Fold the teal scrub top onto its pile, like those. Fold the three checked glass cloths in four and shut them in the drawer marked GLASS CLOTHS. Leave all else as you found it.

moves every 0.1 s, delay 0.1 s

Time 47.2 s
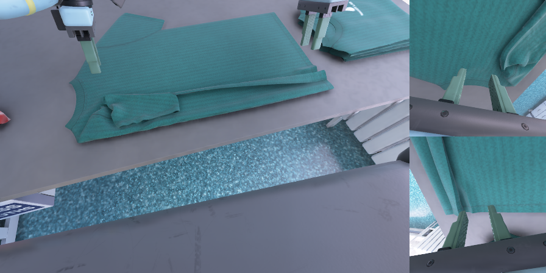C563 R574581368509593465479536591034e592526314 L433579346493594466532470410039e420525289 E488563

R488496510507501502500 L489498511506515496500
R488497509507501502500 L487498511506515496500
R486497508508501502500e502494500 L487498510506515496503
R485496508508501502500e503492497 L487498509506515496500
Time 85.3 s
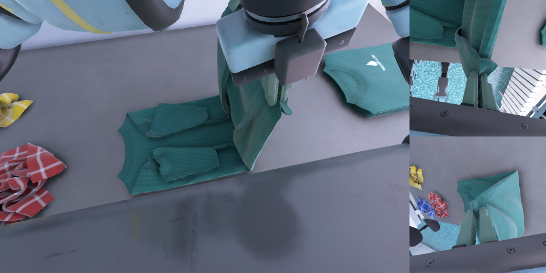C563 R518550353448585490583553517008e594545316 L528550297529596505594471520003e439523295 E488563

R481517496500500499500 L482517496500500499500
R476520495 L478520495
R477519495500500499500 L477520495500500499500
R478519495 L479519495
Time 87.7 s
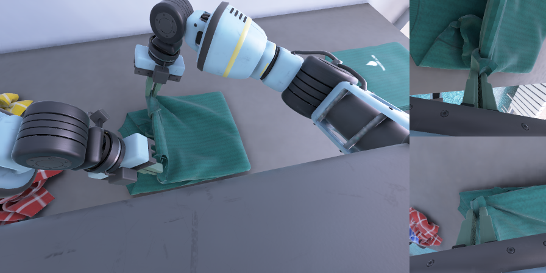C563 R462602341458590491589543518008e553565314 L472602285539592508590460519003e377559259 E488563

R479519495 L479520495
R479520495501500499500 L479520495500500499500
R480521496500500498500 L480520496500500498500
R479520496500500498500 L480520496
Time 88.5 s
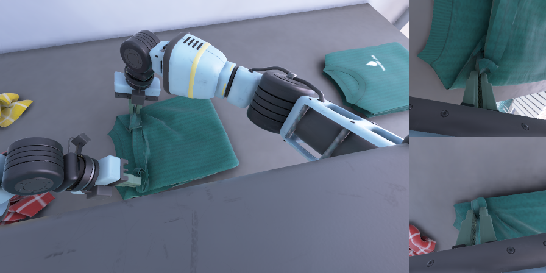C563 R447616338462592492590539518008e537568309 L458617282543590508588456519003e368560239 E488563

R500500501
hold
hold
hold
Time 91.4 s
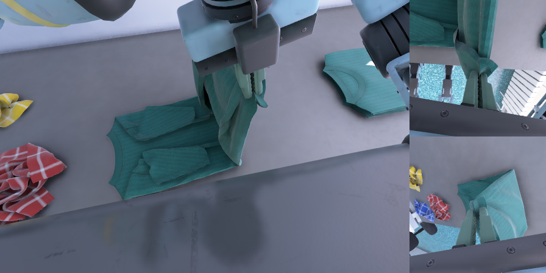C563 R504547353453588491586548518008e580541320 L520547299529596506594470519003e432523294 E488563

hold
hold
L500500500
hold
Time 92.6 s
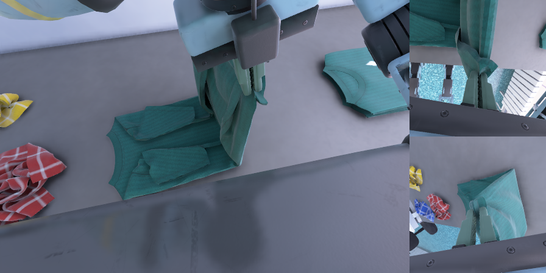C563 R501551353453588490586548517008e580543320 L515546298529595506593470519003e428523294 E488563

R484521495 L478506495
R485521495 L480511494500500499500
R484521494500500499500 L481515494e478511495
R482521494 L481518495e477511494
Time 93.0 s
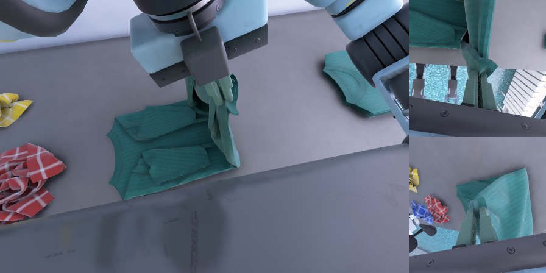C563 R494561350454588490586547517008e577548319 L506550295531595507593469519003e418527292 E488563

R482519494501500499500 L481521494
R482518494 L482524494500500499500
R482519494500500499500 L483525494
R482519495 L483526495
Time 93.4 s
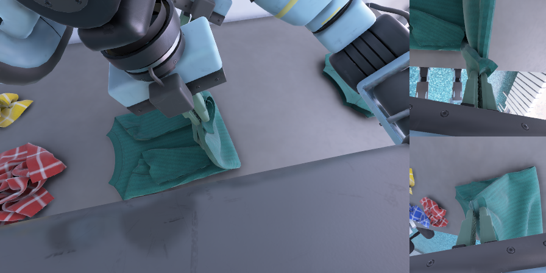C563 R486569348455589490587546518008e572552319 L498560293532595507593468519003e409535289 E488563

R481519494 L483528494500500499500
R481518494 L483528494
R481518493501500499500 L483527494
R481519493 L483526494500500499500
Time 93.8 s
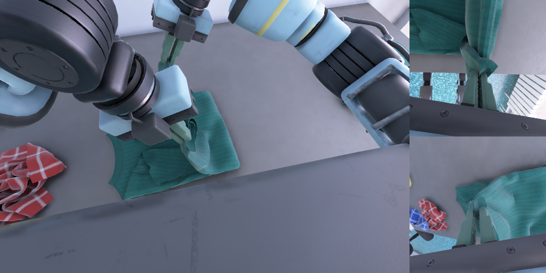C563 R479576346456589490587545518008e568555319 L492571291532594507592467519003e402542285 E488563

R481519494500500499500 L482525495
R482519494 L482524495500500499500
R482519494500500499500 L482522494500500499500
R482519494e486503498 L482521494500500499500
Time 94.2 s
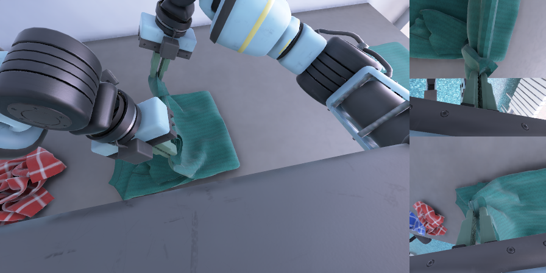C563 R470586343458590491588543518008e559559317 L483583288534594507592465519003e390551275 E488563

R482519494501500498500 L482521494501500498500
R482518495 L482521494
R481519494500500499500 L481520494500500499500
R482519494500500498500 L481520495500500498500
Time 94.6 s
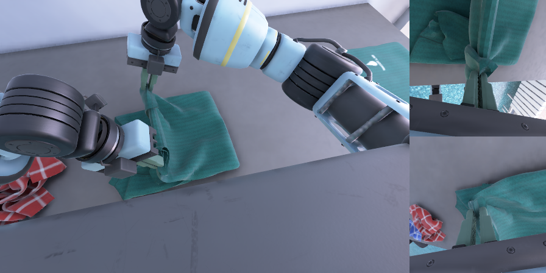C563 R461595340460591491589541518008e552561316 L475593286536593508591463519003e381557265 E488563

R482519494501500498500 L482521495
R481519494 L482521494500500498500
R481519494501500499500 L482520494e483501473
R481519494501500498500 L481520494501500498500
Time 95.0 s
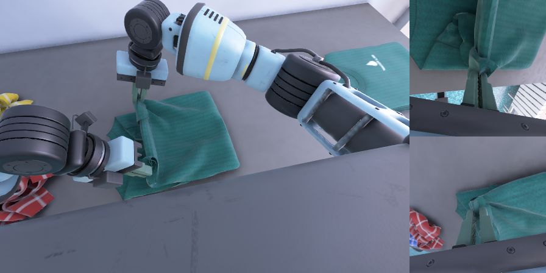C563 R453603338462592492590539519008e544563313 L467602283539592508590460519003e374559252 E488563

R481519494 L481520494
R481519494500500498500 L482521494500500498500
R481518494 L482521495
R481519494501500499500 L481520495501500499500
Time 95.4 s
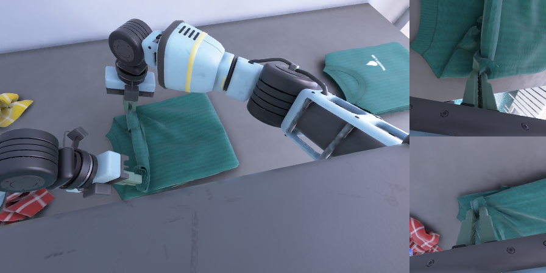C563 R446611335465593492591536519008e537564310 L460610281541591508589458518003e369560243 E488563

R482518495501500498500 L483519495501500498500
R489510497 L489512496
hold
hold
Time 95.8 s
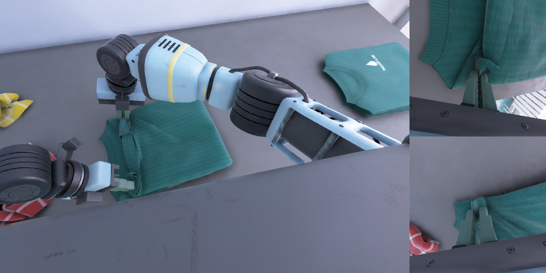C563 R440616334467594493592534519008e528564306 L454617279543590509588456518003e366559233 E488563

hold
hold
hold
hold
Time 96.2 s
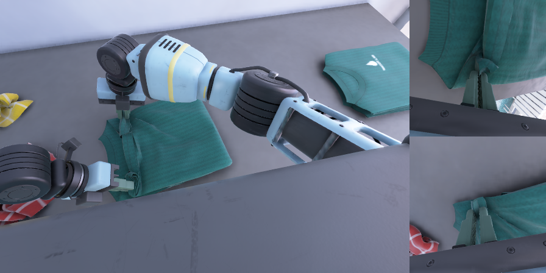C563 R440616334467594493592534519008e528564305 L454616279543590509588456518003e365559233 E488563

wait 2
L500500500500500500510
R500500500500501499503 L500499500500500500507
hold
R499499500500500499505 L499499500500500500504
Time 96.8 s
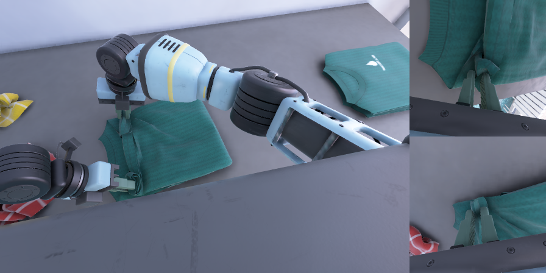C563 R440616334467594493592533518011e528564305 L454616279543590509588456518010e366559233 E488563

R499499500501500498500 L499499500
R499499500501500498506 L499498500500500501508
hold
R500499500500500499504 L500498500500500500505
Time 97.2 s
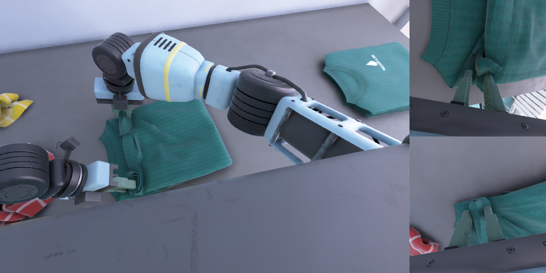C563 R440616334469595494593531519022e526563305 L453615279542590509588457518020e365559233 E488563

R499499499 L499498499
R497499499500500499503 L497498499500500500503
R494500498 L493499498
R489499496 L489499497500500500503
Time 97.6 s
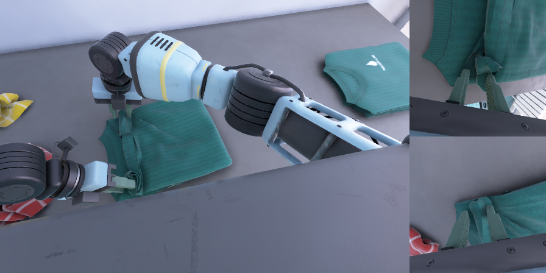C563 R438616333471595494594530518029e524562304 L452615279542590509588457518028e365557231 E488563

R487499495 L486498495
R492499497 L485498495
L490499497
R500500500500500500503
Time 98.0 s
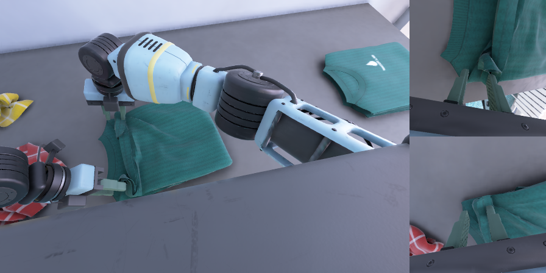C563 R435615332471595494594530519029e520561302 L447614277542590509588457518031e363554226 E488563

R500500500 L500500500
hold
hold
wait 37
R506491502500500501503 L486497496499500501504
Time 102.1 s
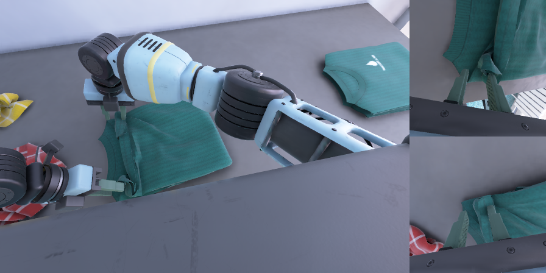C563 R435615332471595494594530519032e520561302 L446614277542590509588457518031e363554225 E488563

R512481503500499502510 L473492494499500503511
R515474504501499501500e522493516 L474481499499500507500
R516471504501500499506 L479472505498500510506
R519475505500500497500 L484474508497500510500
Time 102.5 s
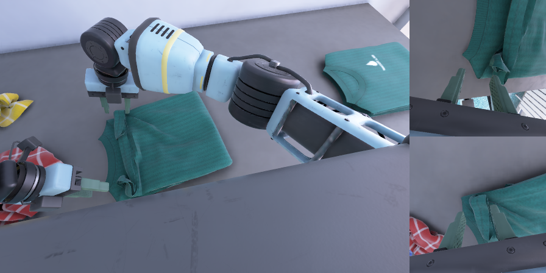C563 R441604334470595495593531520048e528558308 L436606276534594507592466519048e361547221 E488563

R521481504500500496505 L487480509498500508505
R522485503501500496500 L489484509499500506500
R523487502501500496504 L490486508499500504504
R525489502500500496500 L491487508499500504500
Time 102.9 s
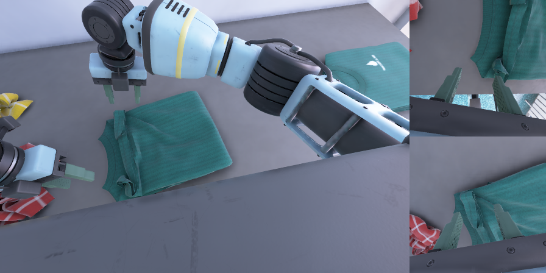C563 R450597335475597496595525520057e536556312 L430598280525597505595475520057e361546224 E488563

R527489502500500496505 L491488509499500504505e501494509
R529489501501500496500 L491488509499500504500
R529490501501500496505 L491489508499500504505
R531491501500500496500e524495508 L492490508499500504500
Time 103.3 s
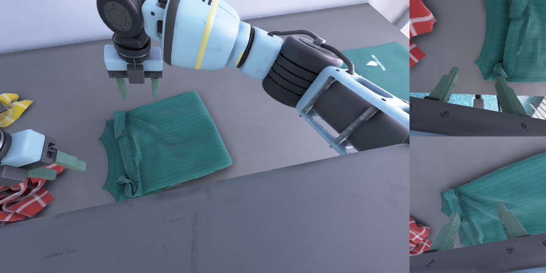C563 R463592335481598497596519520067e545555316 L426593284519598503596481520067e361544228 E488563

R532491500500500496504 L492491509499500504504
R534492499500500496500 L492492509499500504500
R536493499501500496505 L493492509499500504505
R538494499501500495500 L494492509500500504500
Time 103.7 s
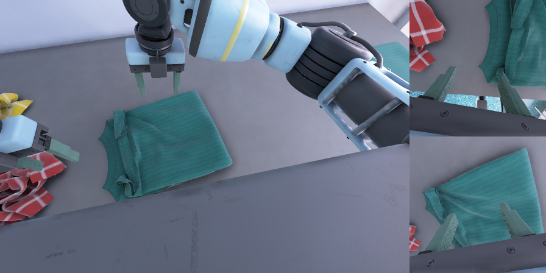C563 R476589335486599498597514520076e554554318 L423589287514599502597486520076e362543231 E488563

R539494498500500495504e530495503 L494493509500500505505
R540495498500500496500e535487503 L494495509499500505500
R542496498501500496505e537485502 L494496509499500504504
R544497497501500496500e538491499 L495497509499500504500
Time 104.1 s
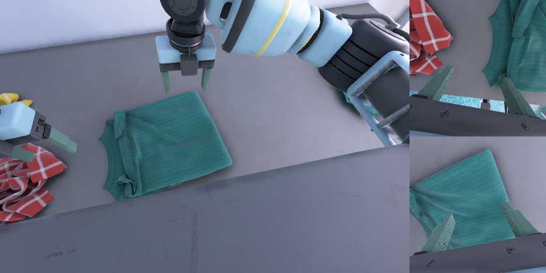C563 R496586334493600500598507520085e573550319 L420587291506600501598493520085e363543237 E488563

R546497496500500496505e540487497 L495497509499500504505
R547498496500500496500e541486494 L497497509500500504500
R546499496500500496500 L497499509500500504500
R529500497500500497500
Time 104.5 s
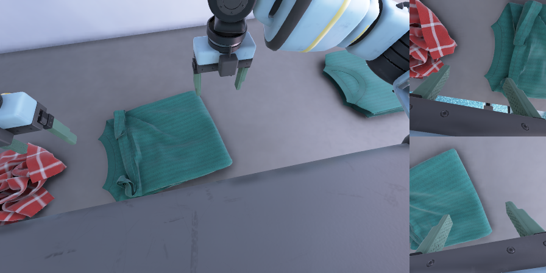C563 R516585332499600501598501520090e591546317 L419585295500600500598500520090e365543241 E488563

R509500499 L499500502
hold
hold
hold
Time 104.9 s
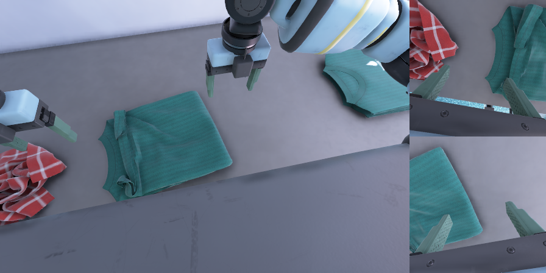C563 R519585332500600500598500520090e592546316 L419585296500600500598500520090e365543242 E488563

hold
B496500500
B484500500
B469500500
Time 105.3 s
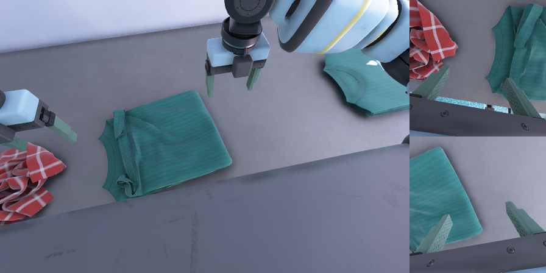C563 R519586331500600500598500520090e592545315 L419586295500600500598500520090e365542240 E488563

L501498495500500500500 B456500500
L501498496 B448500500
B447500500
B454500500
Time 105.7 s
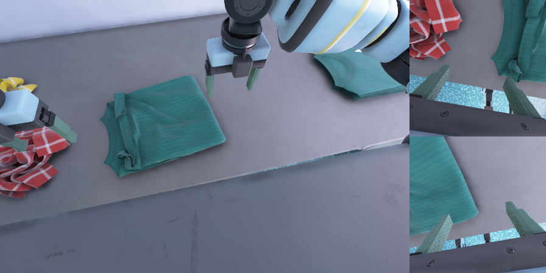C563 R518585332500600500598500520090e591546319 L419585296500600500598500520090e364543245 E488563

B466500500
B482500500
hold
hold
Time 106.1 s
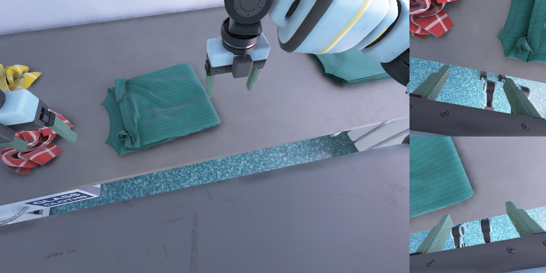C563 R518585332500600501598500520090e592546317 L419585296500600500598500520090e365543243 E488563

hold
hold
hold
hold
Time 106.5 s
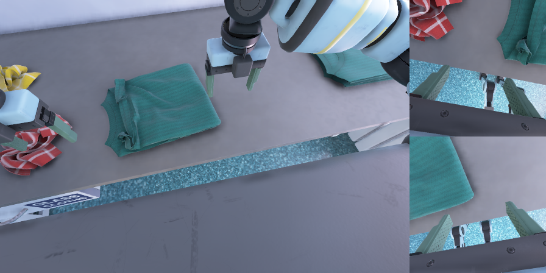C563 R519585332500600500598500520090e592546316 L419585296500600500598500520090e365543242 E488563

hold
R494500502500497500500 L506500514500507500500
R488500503500494500500 L513500527500514500500
R486501504500492500500 L516501531500517500500
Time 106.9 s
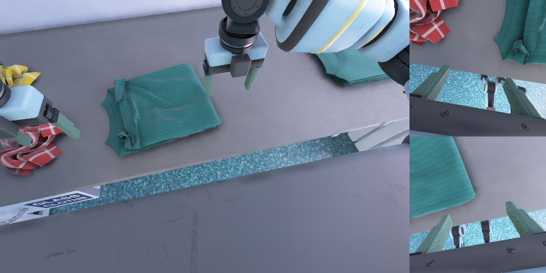C563 R516585333500600500597500524090e590546317 L421585302500600500599500510090e368544248 E488563

R487501503500492500500 L515501530500517500500
R487501502500493500500 L514501529500517500500
R487501503500493500500 L513501528500517500500
R488502503500492500500 L513502527501516500500
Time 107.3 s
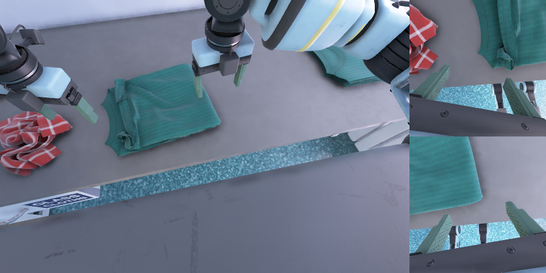C563 R510586334500600500594500535090e584546319 L428586315500600499599500484090e375545260 E488563

R489502503500492500500 L513502527501516500500
R489502503500493500500 L512502526500517500500
R489502502500493500500 L512502524500517500500
R490503502501492500500 L511503523501516500500e516495518
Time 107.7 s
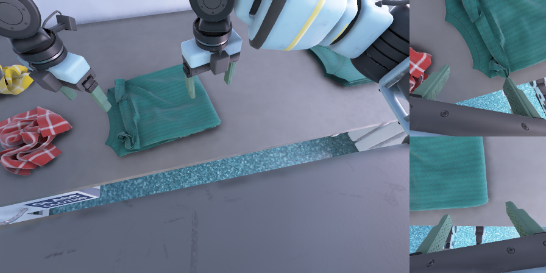C563 R505587335500600500589500546090e579546319 L433587326500600499591499459090e383545270 E488563

R490503502501492500500 L511503523501516500500e516497516
R490503503500493500500 L510503521501517500500e516499515
R491504503500493500500 L510504521501517500500
R492505502500492500500 L509505520500516500500
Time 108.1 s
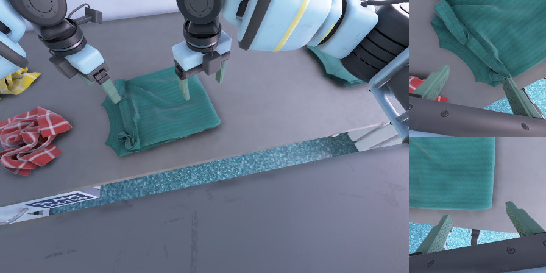C563 R501588336500600500584500555090e575546320 L437588334500600500580500440090e388544275 E488563

R492504502500492500500 L509504519500516500500
R492505501500493500500 L509505518500517501500
R492505502500493500500 L508505517501517501500
R493506502500492501500 L508506516501517500500
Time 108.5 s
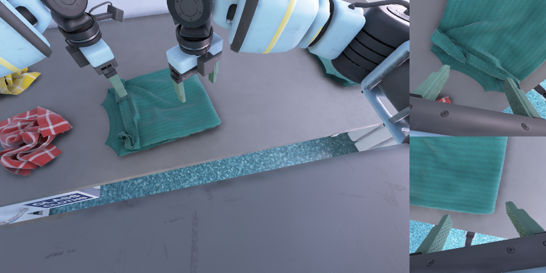C563 R497591337500600500576500565090e571547320 L442591344499600500560500420090e397544282 E488563

R493506501500492501500 L507506515500516500500
R494506501500493500500 L507507514500516500500
R494507501500493500500 L506507513500517500500
R494508501500493500500 L506507512500517500500
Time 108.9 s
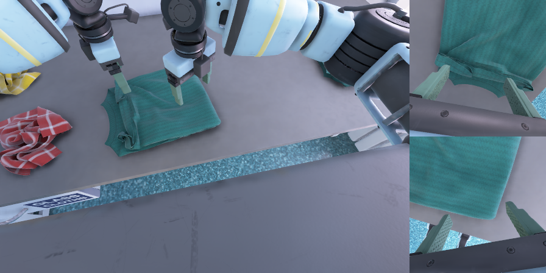C563 R495593338500600500569500573090e569548320 L444593349500600500540500409090e402545285 E488563

R495508501500492500500 L505508511500516500500
R496508501500492500500 L505508510500516500500
R496508502500493500500 L505509509501517500500
R497509501500493500500 L504509508501517500500
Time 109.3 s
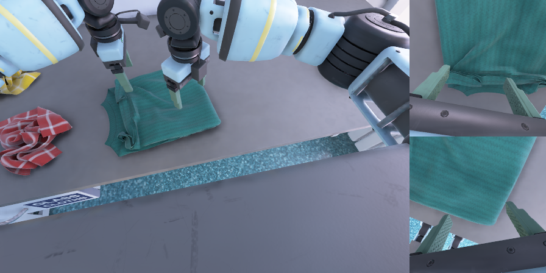C563 R493597338500600500559500581090e566549320 L447597355500600500513500401090e409546288 E488563

R497509500500492500500 L503509507500516500500
R497510500500492500500 L503510506500516500500
R497511501500493500500 L503511505500517500500e506500502
R498511501500493500500 L502511504500517500500
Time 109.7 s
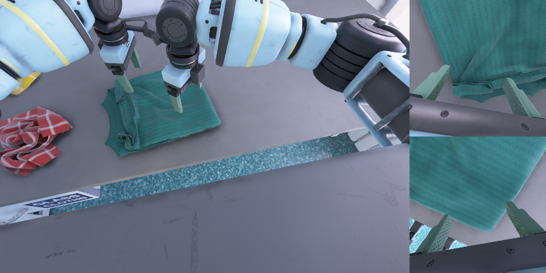C563 R491601338500600500550500587090e566551320 L448601357500600500490500400090e412547289 E488563

R499511500501492500500e500501500 L501511503500516500500
R499512500501493500500 L501513502500515500500
R500515500500494500500 L500516501500514500500
R500528500 L500528500500509500500
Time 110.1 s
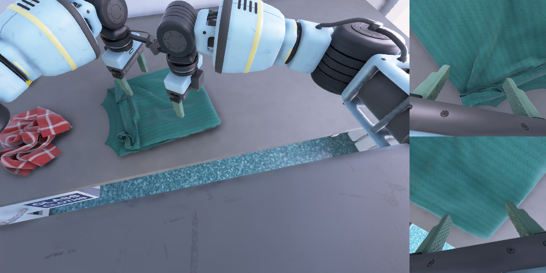C563 R491606339500600500540499592090e565552319 L449606358500600500466500406090e414548290 E488563

R500538500 L500538500
R500528500 L500527500
L500508500
hold
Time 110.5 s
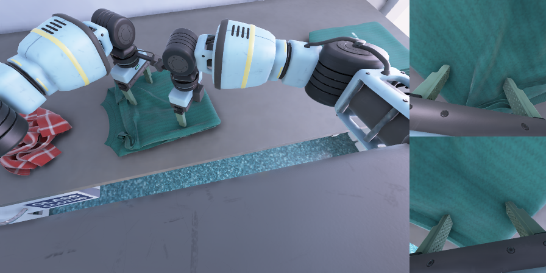C563 R491618338500600500538500592090e564558318 L449618358500600500462500408090e416554289 E488563

hold
L500501500
R500501500
R500502500 L500502500
